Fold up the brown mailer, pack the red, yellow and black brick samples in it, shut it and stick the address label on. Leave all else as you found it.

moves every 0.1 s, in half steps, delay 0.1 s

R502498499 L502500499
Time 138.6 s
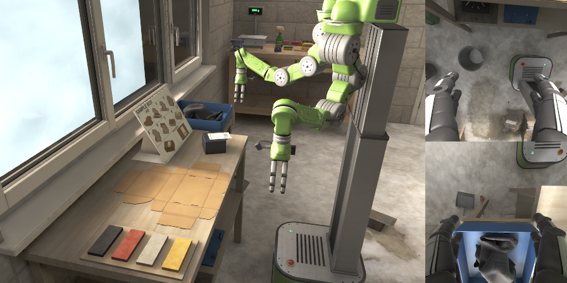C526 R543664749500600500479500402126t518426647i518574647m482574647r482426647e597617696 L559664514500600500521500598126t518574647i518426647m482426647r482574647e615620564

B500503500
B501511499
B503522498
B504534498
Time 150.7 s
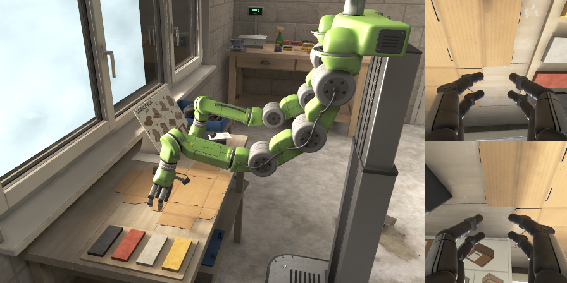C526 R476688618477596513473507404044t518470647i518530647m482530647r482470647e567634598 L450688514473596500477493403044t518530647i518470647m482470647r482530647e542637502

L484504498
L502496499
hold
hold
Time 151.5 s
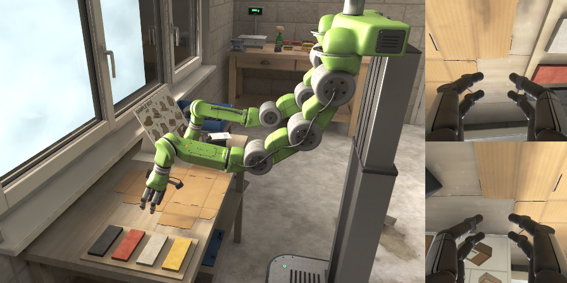C526 R469691618473595516473508404044t518470647i518530647m482530647r482470647e563633598 L442691513469595499478492403044t518530647i518470647m482470647r482530647e539635502

R504498501499500502500
hold
R502498501
R502512501 L502512501
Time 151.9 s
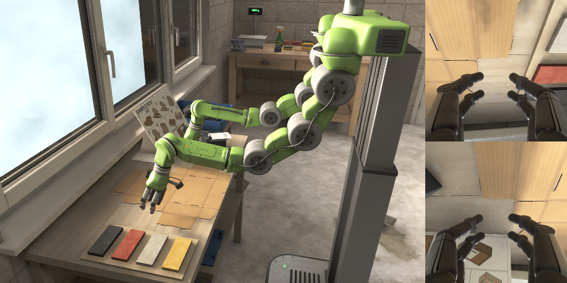C526 R470691618472595516473508404044t518470647i518530647m482530647r482470647e564634598 L443691513469595499478492403044t518530647i518470647m482470647r482530647e539635502

R504538501 L502534501499500502500
R506548502 L504544501
R504540501 L504536501
R504528501 L504526499
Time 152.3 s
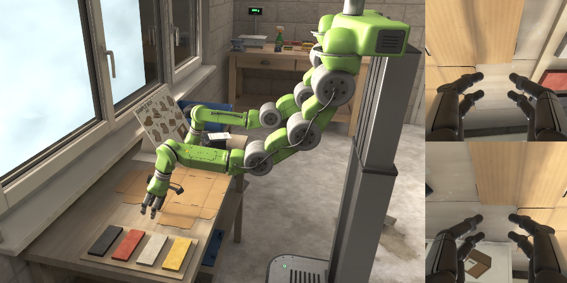C526 R470699619473595516473508404044t518470647i518530647m482530647r482470647e564635598 L443698513468595499478491403044t518530647i518470647m482470647r482530647e539636502

R504522501 L502520499
R511516499 L511514499
R525514499 L527512499
R542514499 L541510501
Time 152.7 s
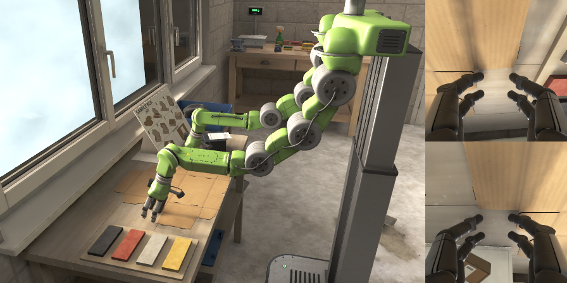C526 R470701619471595515472507404043t518470647i518529646m482530647r482470647e564635598 L444701513468595499478492403043t518530647i518471646m482470647r482530647e540637502

R551512502i500502501 L551510504
R557512506 L559508506i500496502
R562512509503498497500i500503502 L566508509498498499500i500494502
R565512512i500503502 L569508512i500493503
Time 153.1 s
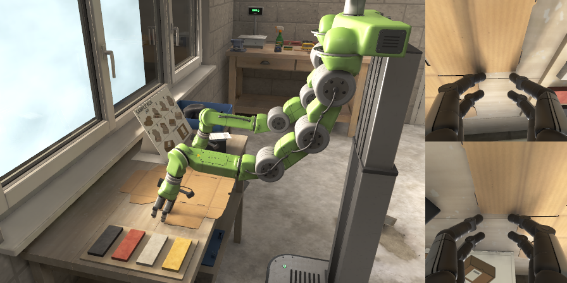C526 R478701619471595515472507404043t518470647i518528646m482530647r482470647e572640597 L452701514468595500478492403040t518530647i518474645m482470647r482530647e548642502

R567512513i500503502 L571510512i500492503
R569512514501498498500i500503502 L571510512i500491503
R569514514501496496500 L571510512499498498500i500490502
R561514513 L566510510
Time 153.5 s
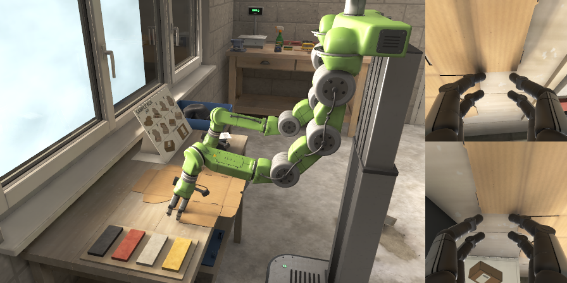C526 R492701622471595514473506404044t518470647i518530646m482530647r482470647e584644597 L467701517467594499479492403040t518530647i518474646m482470647r482530647e561647501

R551514510503498497500 L554510509i500489502
R538514507 L538512507i500489502
hold
R510514501
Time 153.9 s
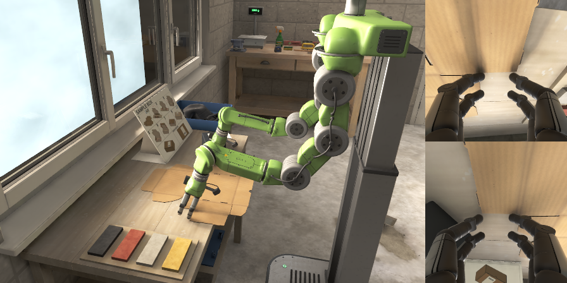C526 R500701624471595514474507404044t518470647i518530646m482530647r482470647e592646596 L476701518467594499480492402042t518530647i518472646m482470647r482530647e570649500

Li500488503
L508512500498500499500
hold
Li500487503
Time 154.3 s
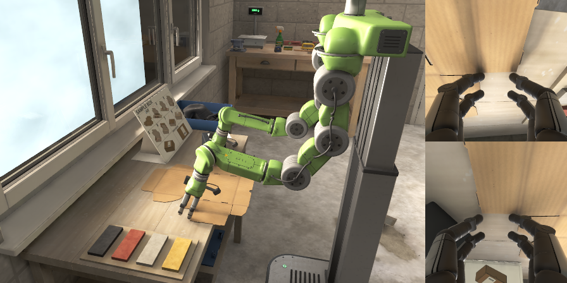C526 R500701624471595514474507404044t518470647i518530646m482530647r482470647e592646596 L476701518467594499480492402042t518530647i518472646m482470647r482530647e570649500

R511502491t500495500i500508502m500505500r500495500 L498502499501500498500t500505500i500481502m500495500r500505500
R518482472501498498500t500489500i500515501m500511500r500489500 L485486496507500498500t500511500i500473501m500489500r500511500
R529474444t500485500i500524500m500516500r500484500 L471478500517498499500t500515500i500466498m500485500r500515500
R542482418498498501500t500485500i500526498m500516500r500484500 L468480510532494499500r500512500
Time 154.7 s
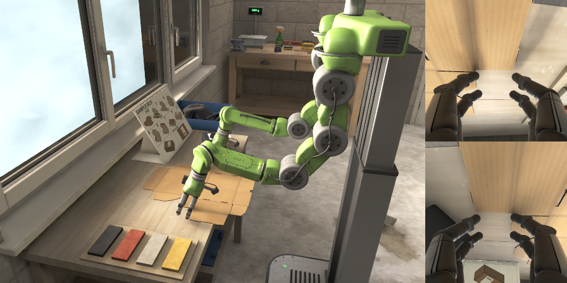C526 R502699620472595514475507403060t518463647i518538648m482536647r482464647e594646595 L473700518469595503480496402066t518537647i518455648m482464647r482536647e569648499

R552494405i500510499 L470484516540492497500i500500499
R555500401496498501500i500500499 L472488519543494496500i500511501
R555502401496498501500 L471488521545494496500i500513501
R555502401494498500500 L469492520545494494500
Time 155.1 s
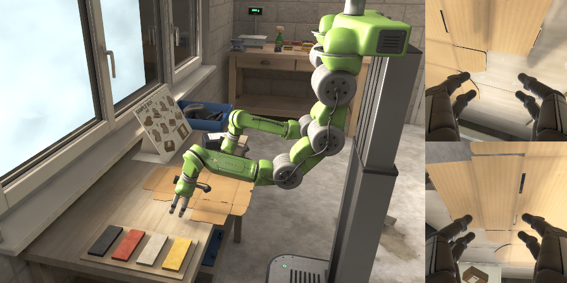C526 R513698600471595512476505403086t518450647i518552646m482549647r482451647e606647591 L467697523471591528485525404081t518546647i518449647m482455647r482546647e562646498

R555502403494498500500 L469492520545494494500
R555502401494498500500 L469490520545494496500
R549504410 L471492521545492496500
R541508429496498501500 L471492521545492496500
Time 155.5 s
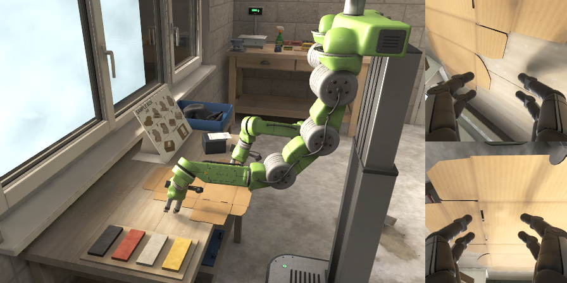C526 R524699580470595509476502403085t518450647i518551646m482549647r482450647e616646591 L460695528472579555491555417076t518546647i518453647m482455647r482546647e555644495

R528514454 L471492521545494496500
R514522481 L471492521543494496500
R504524495 L474494524540494497500
R500522500 L481494530534494497500
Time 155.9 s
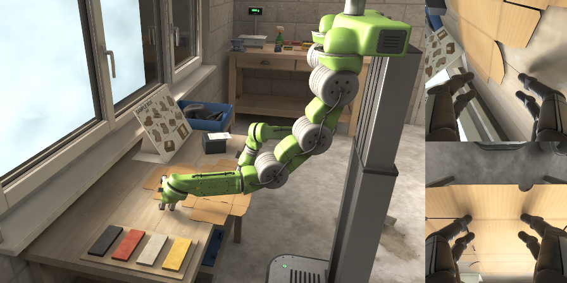C526 R528702572470595508477501403084t518450647i518550646m482549647r482450647e619646593 L453693533472559576498579438076t518546647i518453647m482455647r482546647e548642492

R502514501498500499500i500499501 L494496542523496498500
L507496554511498499500
L517498563
L519498566
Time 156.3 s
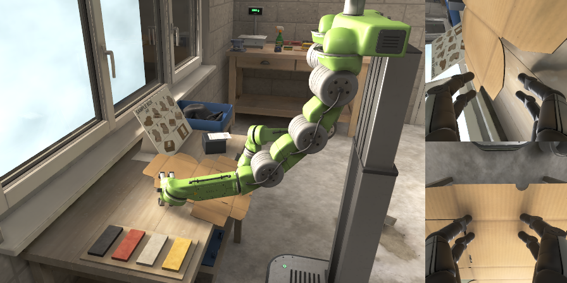C526 R528704572470595507477500403084t518450647i518550647m482549647r482450647e620646593 L452692543471548583500587450076t518546647i518453647m482455647r482546647e545641493

R502492501 L514498552
R502474501 L507498525
R480466505
R442474515
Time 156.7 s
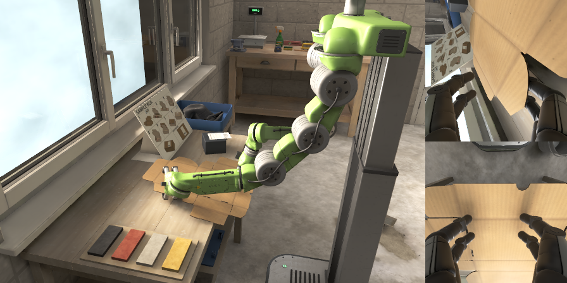C526 R528701572470595507477500403084t518450647i518550647m482549647r482450647e620646593 L454692552470548583500587450077t518546647i518453647m482455647r482546647e548643496

R410484524501500502500
R394490528
R412500525501500502500
R450512515
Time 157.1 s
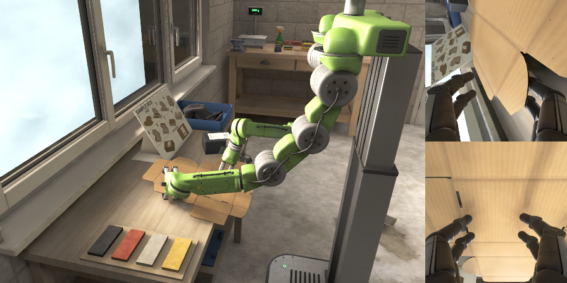C526 R509698577469595507477500403083t518450647i518550647m482549647r482450647e605646589 L454692551470548583500587450077t518546647i518453647m482455647r482546647e548643496

R484524506 L504498501
R499530502
R503530503
Ri500501500 L499498502500500500500
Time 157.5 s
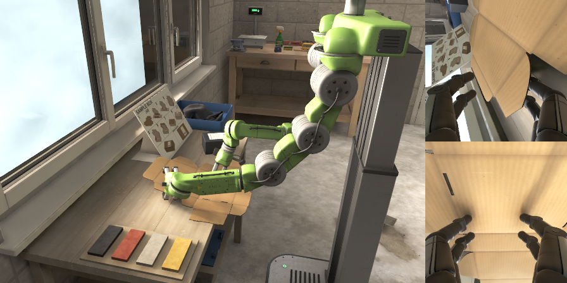C526 R504701578468595507478499403084t518450647i518549646m482549647r482450647e600646588 L455692551470547583500587450078t518547647i518453647m482455647r482546647e548643496

R503526503 Lt500498499
hold
Ri500501501 Lt500497500
Ri500501502
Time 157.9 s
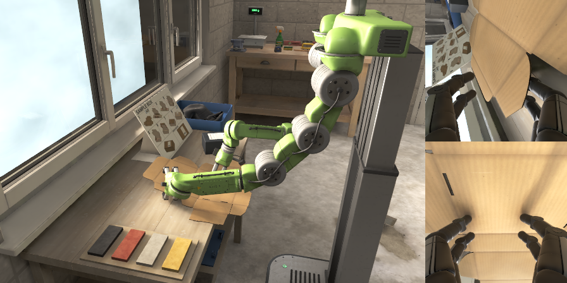C526 R504701578469595507477500403084t518450646i518550645m482549647r482450647e599646588 L455692551470547583500587451077t518547646i518453647m482455647r482546647e547642496

L508494500502504507500
L525486501504514522500t500497500
L539484501503520532500
L544482500503522534500
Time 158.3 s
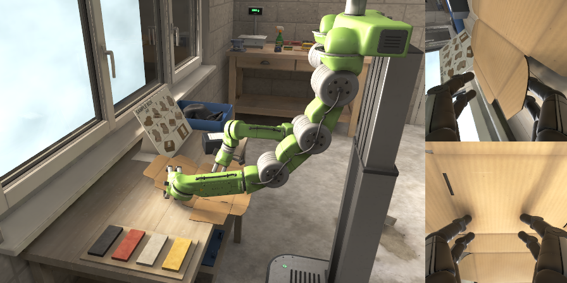C526 R504701578469595507477500403084t518450646i518550646m482549647r482450647e599646588 L458690551471542586487587453077t518547646i518453647m482455647r482546647e549644496

L543484496505522535500
Ri500501503 L543486494505522535500t500496500
L544490492503524534500
L545494490499524533500
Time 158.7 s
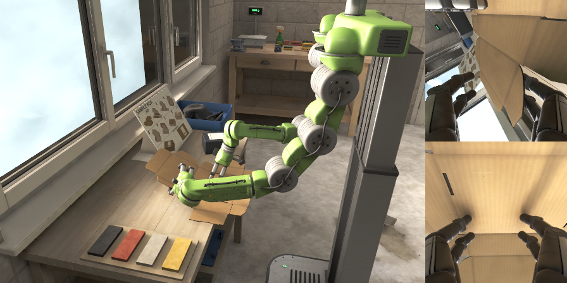C526 R504701578469595506478499403084t518450646i518549646m482549647r482450647e599646588 L467687550475533591457581459078t518548646i518453647m482455647r482546647e557647495

R503528503i500502502 L545498490498526535500t501495500
L545502490498526537500
Rt500501501 L545506490493526538500t501495500
L546512490488526540500t501495500r500497500
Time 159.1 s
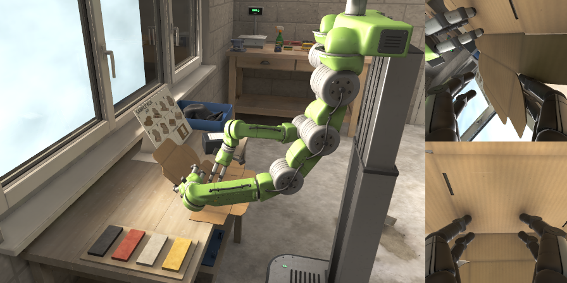C526 R504701578469595506478499402084t518450646i518549647m482549647r482450647e599646588 L476685548484529594430564468077t518547647i518453647m482455647r482549647e560649493

R503528503i500503502 L547518488484526541500r500495500
L547522488479526544500r500493500
Ri500503502 L547528488477524545500t502496500r500491500
Ri500503501 L545532488477520545500r500489500
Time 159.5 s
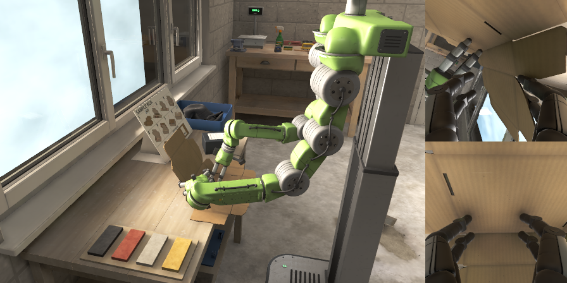C526 R504701578469595506478499402084t518450647i518550647m482549647r482450647e599646588 L483686546489534593409535477076t517545647i518453647m482455647r482552646e565650493

L543536489475514543500r500488500
L542538491475508543500t503497500i500502500m500502500r500493501
L533528493479506546500t501493500i500508500m500508500r500494501
Ri500503501 L527522493480506548500t499493499i500513499m500513499r500491500
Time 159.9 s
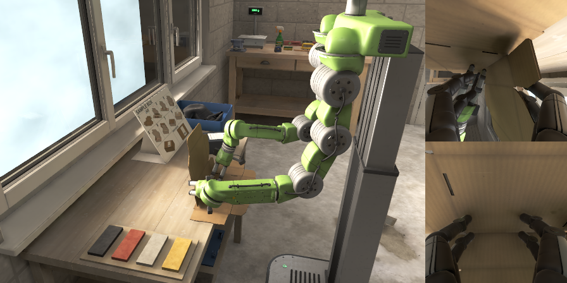C526 R504701578469595506478499402084t518450647i518549647m482549647r482450647e599646588 L492691543483546587401491485074t519544647i518454647m482455647r482547646e577653494

L511512499489502524500t499496500i500508500m500508500r501493501
Rt500501500 L486494506509494477500t500495500i500506500m500506500r501492500
Ri500504501 L465482513520490443500t500495500r501493500
L456478515524488432500i500501500m500501500r501495500
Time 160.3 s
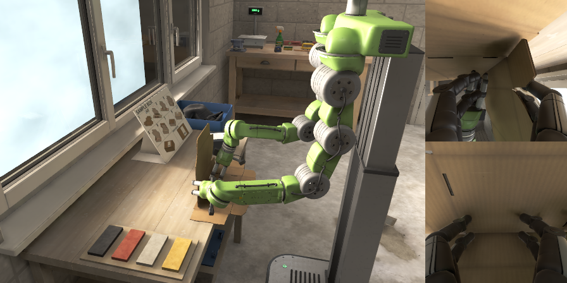C526 R504701578469595506478499402084t518450647i518549647m482549647r482450647e599646588 L493692543481545587402488485059t518540647i518465646m482466646r482542647e582653494

L453480512522488431500t500496500r502498500
Ri500504501 L454484510519484433500t500497500r501499500
L448494508508480436500t500498500i500499500m500499500
L442508506491474437500t500502500i500496500m500495500
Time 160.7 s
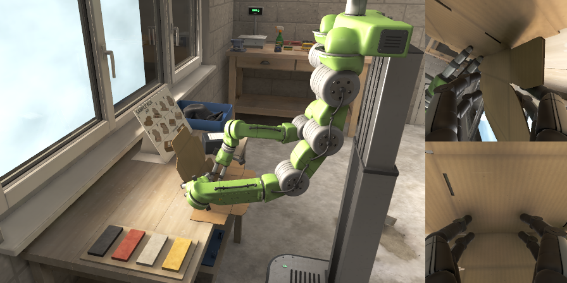C526 R504701578469595506478499402084t518450646i518550647m482549647r482450647e599646588 L484688545492538592411539477056t518538647i518465646m482466646r482540647e565650493

L442520483470478452500t500508500i500490500m500489500r500505500
L453524445452490480500t500511500i500490500m500489500r500506500
Rt501500501 L467522426440510506500t500501500i500507500m500506500r500494500
L481518434441532518500t500500499i500512500m500512500r500488500
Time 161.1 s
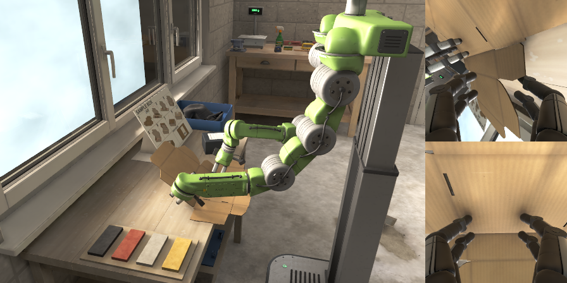C526 R504701578469595506478499402084t518450646i518550646m482549647r482450647e599646588 L473692538495561579427552456073t518546647i518457647m482457647r482544647e553645493

L492512450444548521500t500501500
L499510460445558524500t500496499i500504499m500504499r500496499
Rt501500500 L502510463445562524500t500481498i500519495m500519495r500481495
L504510466447562524500t500495500i500503500m500503500r500496500
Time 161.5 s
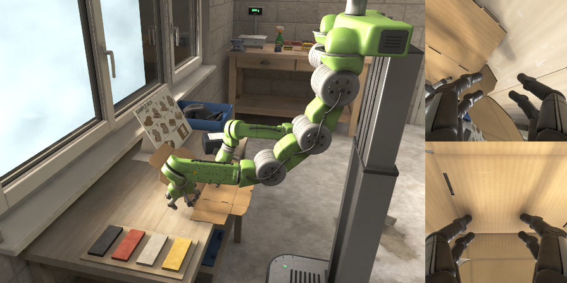C526 R504701578469595506478499402084t519450647i518550646m482549647r482450647e599646588 L472695527504584554409526466060t518544646i518469646m482469646r482532647e546641494

L506512466448562522500t500496501i500500501
L506512466448564522500t500497501
L505510474458550517500t500495500
Ri500504501 L503506488479526509500t500495500
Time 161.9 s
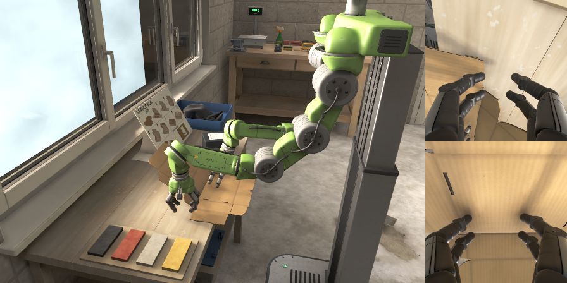C526 R504701578469595506479499402084t519450646i518550646m482549647r482450647e599646588 L473698518503599513400502509043t518532647i518473646m482472646r482527646e546641500

L501504498493508502500t500491498i500513497m500513497r500487497
Rt500500501 Lt500481494i500528490m500528490r500472490
Lt500500501i500498501m500498501r500502501
L502506513t500506502i500488503r500512503
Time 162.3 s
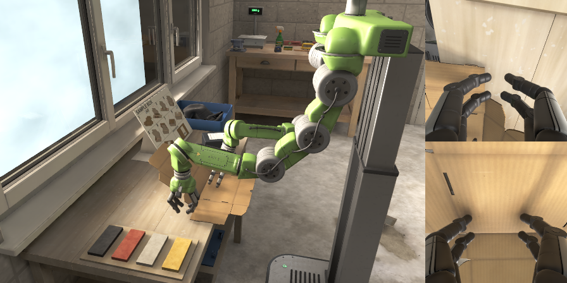C526 R504701578469595506478499402084t519450647i518550646m482549647r482450647e599646588 L473698517502600507401500515013t518518643i518489642m482489642r482511642e548642501

L507516533t500510503m500483505
Rt500499500 L512518551
L515510558
L523498544508502502500
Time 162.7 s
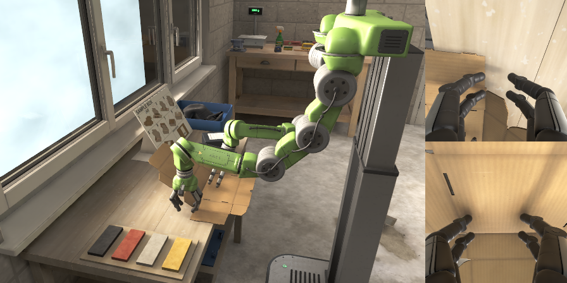C526 R504701578469595506478499402084t518450647i518550646m482549647r482450647e599646588 L475700524502600507401501516039t518528646i518473646m482473647r482527646e549642503

L534486520521502506500
Ri500503501 L544480506530502513500
L550482506528502518500
L551488517522502519500r500498500
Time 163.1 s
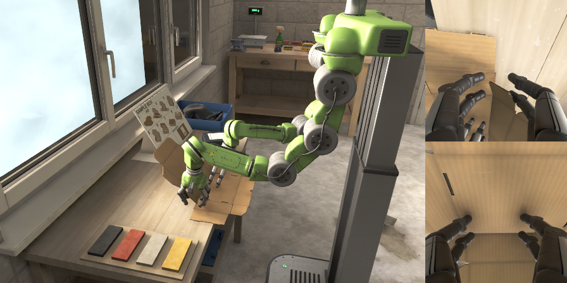C526 R504701578469595506478499402084t518450646i518550646m482549647r482450647e599646588 L483697529494598521402491516040t518528646i518472646m482472647r482530647e558646501

L548492528514502516500
L541496539506502514500r500497500
L532500547501500511500r500496499
L521504552497500503500r500496499
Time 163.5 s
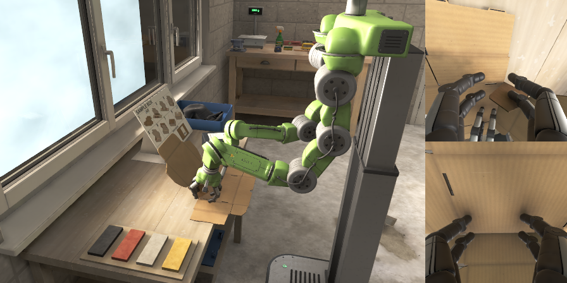C526 R504701578469595506478499402084t518450646i518550646m482549647r482450647e599646588 L492695535483594529404477516040t518528646i518472646m482472647r482530647e575651498

L508510552492498498500
L497514547489498495500r500498500
L490516541487498494500
L486518534485498494500
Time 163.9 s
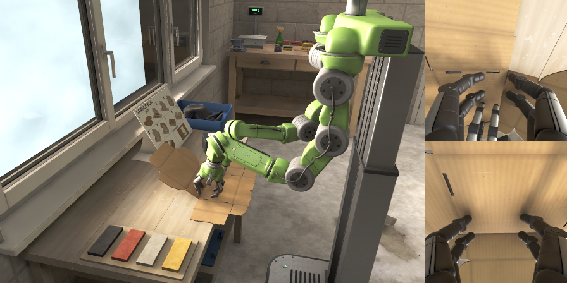C526 R504701578469595506478499402084t518450646i518550646m482549647r482450647e599646588 L494697545483596523403479516040t518528646i518472646m482472647r482526646e575651501

Rt500499501i500504502 L486520527485498494500r500501500
L488516519489498495500
Lr500502500
L504482493501502498500r500502501
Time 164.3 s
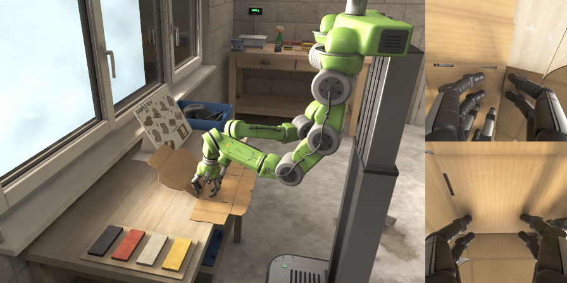C526 R504701578469595506478499402084t518450647i518550647m482549647r482450647e599646588 L492700550487598514402485516040t518528646i518472646m482472647r482526646e568649506

L522444473507506498500r500503501
L540424462507506498500t500505500i500495500m500495500r500508501e534504476
L554430463504502499500e546506476
Ri500504501 L572456475498494506500r500504500e569510470
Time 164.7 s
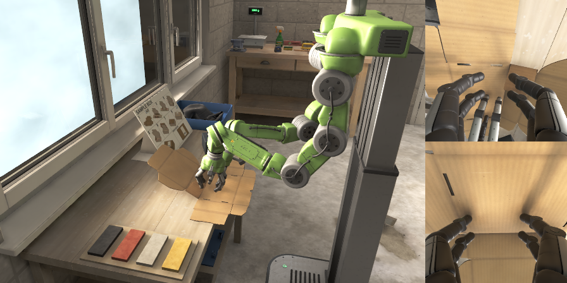C526 R504701578469595506478499402084t518450647i518550647m482549647r482450647e599646588 L499689545487598518403484518044t518530646i518470646m482470647r482531647e572649503

L593486487492480514500
L610506494488472521500m500499500
L614512495487470523500
L609518496487470523500
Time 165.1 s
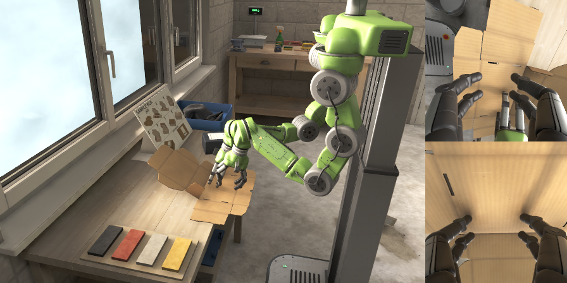C526 R504701578469595506478499402084t518450647i518550647m482549647r482450647e599646588 L519685542473596509404472505049t518533646i518468646m482468647r482533647e590651494

Rt501499500 L599524497488472521500
L571538499491480516500
R503528503502502501500 L535558502496490507500
L509574507
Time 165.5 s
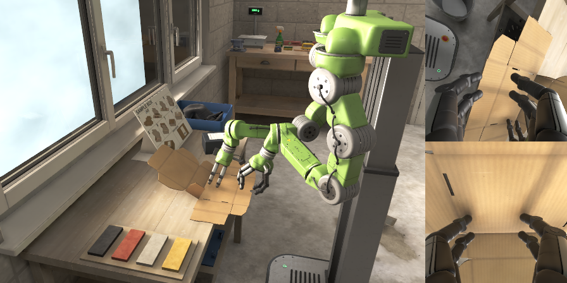C526 R504701578469595506478499402084t518450647i518550647m482549647r482450647e599646588 L537691541458591496410458491049t518533646i518467646m482467647r482533647e598649478

L500580508
L498562506
L497530503
R502528501
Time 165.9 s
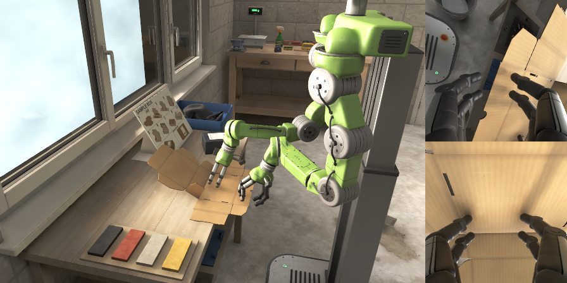C526 R504701578468595506478499402084t518450647i518550647m482549647r482450647e599646588 L538705542459591495409459491049t518533646i518467646m482467647r482533647e598650476

Rt501498501 L498502501
Ri500504501
Rt501498500i500504500
hold
L494502500
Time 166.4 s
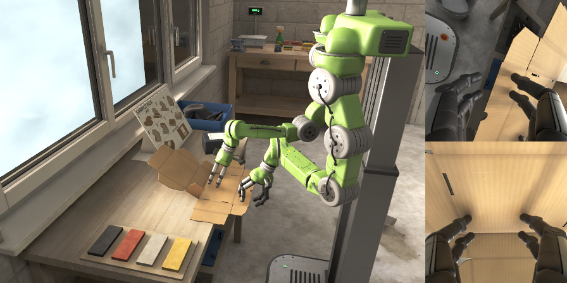C526 R504701578468595506478499402084t519450647i518550647m482549647r482450647e599646588 L538705542459591496409459491049t518533646i518467646m482467647r482533647e598650476

hold
Rt501499501
hold
hold
L475500507
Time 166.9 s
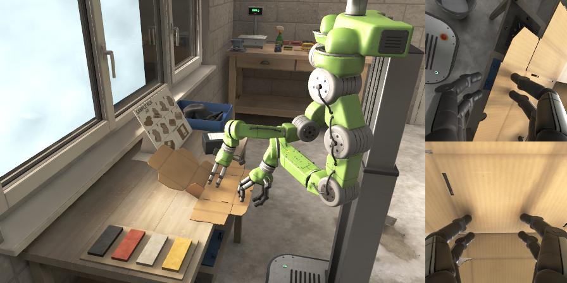C526 R504701578468595507478499402084t519450646i518550646m482549647r482450647e599646588 L537706542459591496409459491049t518533646i518467646m482467647r482533647e598650476

Ri500504502 L454496514
L455480512499504496500
L468466510501510490500t500498500i500502500m500502500r500498500
Rt500499500 L473458507504514485500t500496499i500506499m500509498r500493498
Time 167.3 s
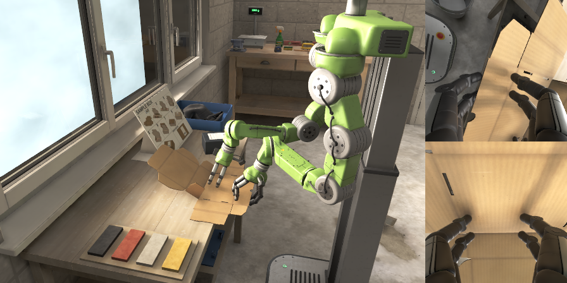C526 R504701578468595507478499402084t519450647i518550646m482549647r482450647e599646588 L531704543460592496409460492049t518533646i518467646m482465647r482533647e597651482

L471454508507518483500t500489498i500516497m500522496r500483496
Ri500505501 L466456511510520480500t500480494i500529490m500536489r500470490
L459460511512522479500t500476491i500535485m500542483r500466485
L451470513512520479500t500508502i500490503m500497501r500512503
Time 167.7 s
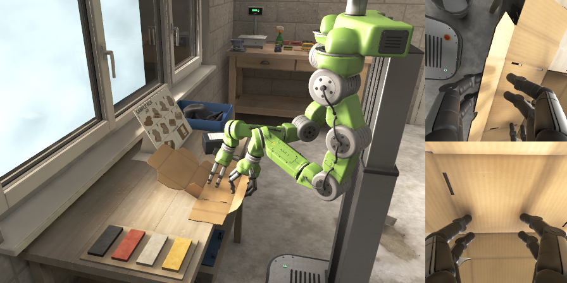C526 R504701578468595506477499403084t519450646i518550647m482549647r482450647e599646588 L526696545472596505404472503025t518521644i518480644m482474646r482517643e595651488

L444478513510520480500t500514506i500478508m500487505r500521508
L444488513509518484500t500518506i500470509m500480506r500527509
Ri500504500 L449502512506518485500t500504502r500509503
L451512511504516487500m500499500
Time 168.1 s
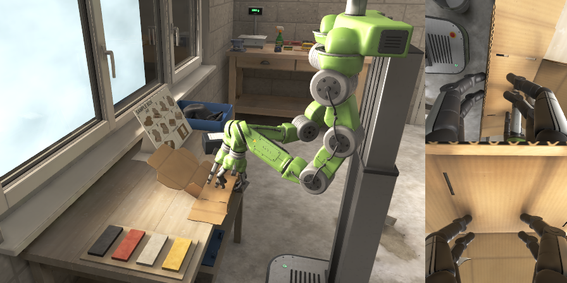C526 R504701578468594507476499403084t519451646i518550647m482549647r482450647e599646588 L518691547486598514402484515034t518525646i518475646m482472647r482522645e586650497

L454520510501512490500t500497500i500497500m500500499r500497500
Rt499498501 L459528507496506493500t500492497i500516496m500515496r500487496
Ri500503500 L467532505493502494500t500485495i500530492m500526493r500478492
Rt499497501 L474534503490500497500t500492497i500522495m500517496r500488496
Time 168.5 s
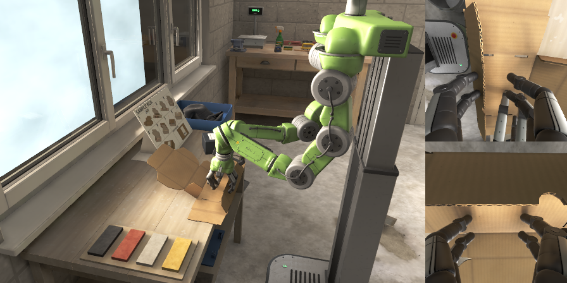C526 R504701578468594507476499403084t519451646i518551647m482549647r482450647e599646588 L508694549497599516403493525047t518524646i518461648m482465647r482524646e575649502

L478532504492498500500t500502501i500511499m500504500r500502501
L484530504t500510504i500503502m500499503r500514505
Rt501499500i500500501 L494522500498500499500t500511503i500501502m500497504r500515504
Rt502499500 L517502490503500490500m500498504r500511502
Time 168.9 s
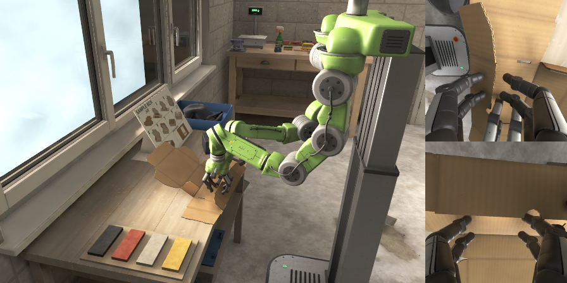C526 R504701578467594507476499403088t517449647i518553646m482549647r482450647e599646588 L504697550499599511403497524035t518521645i518469646m482473644r482517644e570648505

Ri500499501 L537480479509500482500i500504502m500499504
Ri500498501 L548472464514500481500e529502473
Rt502500500 L552486448513500485500e540506470
Ri500497501 L541504429i500501499e546508470
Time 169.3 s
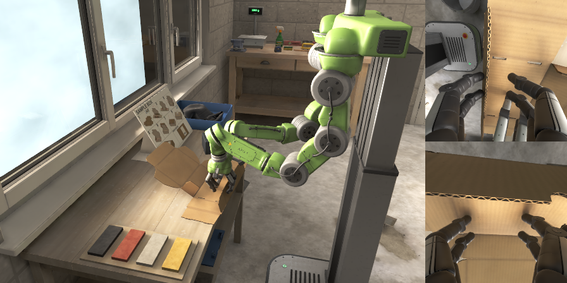C526 R504701578468595507477499403088t518449647i518553646m482549647r482450647e599646588 L511693545510598517403506525040t518528647i518472648m482470649r482527646e572648503

Ri500497501 L525516412499500498500i500499499m500502498e546508471
Ri500496502 L513524398493500502500m500501498e544510477
Rt501501501 L506526400490500505500
Ri500495502 L504518435
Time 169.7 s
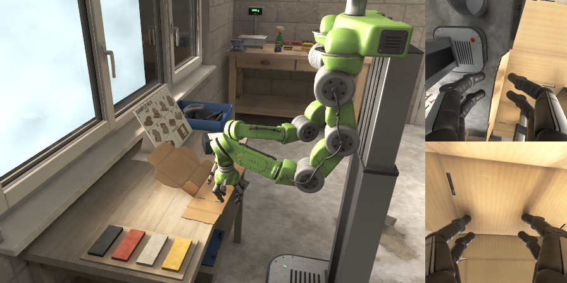C526 R504701578468595507478499403088t518449646i518553646m482549647r482450647e599646588 L517695530513597519403508525039t518528647i518473647m482472648r482528646e582650497

Rt501502501
Ri500494501
hold
Rt501503500
